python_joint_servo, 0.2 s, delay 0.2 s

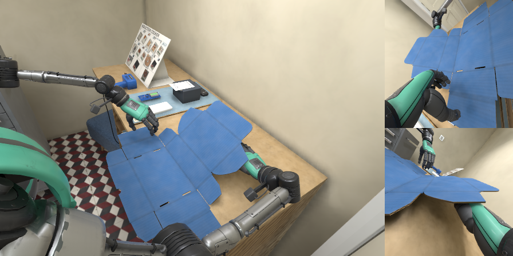R joints 43 25 0 54 84 -82 -84, 601 -265 816, 18 41 -89, 36 82 45, 29, tips 56 104 74, 26 142 100, 4 153 102, -17 145 97, -40 122 85. L joints 61 56 -69 110 73 -44 -24, 496 108 845, 22 -1 -98, -36 93 -8, 70, tips 15 -4 124, 21 -89 125, 4 -89 125, -12 -90 122, -28 -92 108. Torso joints 240. Base. Camera 114 -427 1366, 63 48 -61, 65 -76 7
right.servo_j([0.753, 0.438, -0.005, 0.934, 1.458, -1.436, -1.472])
right.gripper.move(0.029)
right.move_thumb(0.056, 0.104, 0.074)
right.move_index(0.026, 0.142, 0.100)
right.move_middle(0.004, 0.153, 0.102)
right.move_ring(-0.017, 0.145, 0.097)
right.move_little(-0.040, 0.122, 0.085)
left.servo_j([1.065, 0.982, -1.206, 1.925, 1.272, -0.772, -0.412])
left.gripper.move(0.070)
left.move_thumb(0.015, -0.004, 0.124)
left.move_index(0.021, -0.089, 0.125)
left.move_middle(0.004, -0.089, 0.125)
left.move_ring(-0.012, -0.090, 0.122)
left.move_little(-0.028, -0.092, 0.108)
torso.move(0.240)
base.move(0.000, 0.000, 0.000)

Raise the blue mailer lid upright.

right.move_thumb(0.055, 0.104, 0.074)
right.move_index(0.026, 0.144, 0.097)
left.servo_j([1.054, 0.980, -1.188, 1.841, 1.277, -0.835, -0.194])
left.move_thumb(0.016, -0.004, 0.124)
left.move_little(-0.028, -0.092, 0.109)
